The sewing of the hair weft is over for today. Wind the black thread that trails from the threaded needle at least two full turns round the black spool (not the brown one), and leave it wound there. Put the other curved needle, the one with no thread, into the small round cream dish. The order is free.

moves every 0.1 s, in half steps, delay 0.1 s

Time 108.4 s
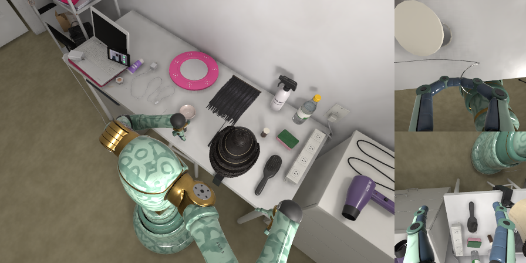C563 R563705270500600500421500562083t500450596i500549597e524652221 L487757369503600502566500425000t500505584i500496584e427730373

L566498525500500500500
L555498546
L536498564
L515498577
L490500584
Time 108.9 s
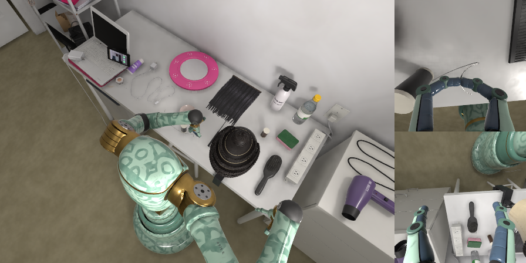C563 R563705270500600500421500562083t500450596i500549597e524652221 L501757378502600502566500425000t500505584i500496584e439728375

L468500584
L448498574e454476527
L431498563
L420498544
L414498520
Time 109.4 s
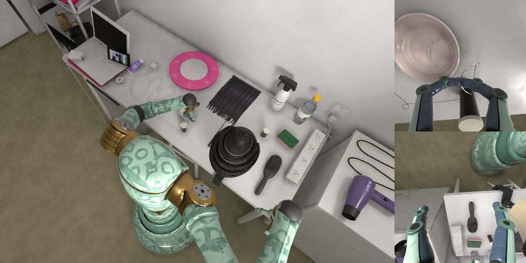C563 R563705270500600500421500562083t500450596i500549597e524652221 L492757398502600502566500425000t500505584i500496584e430722381

L414498497
L421498475
L431498450
L449500429
L484500414
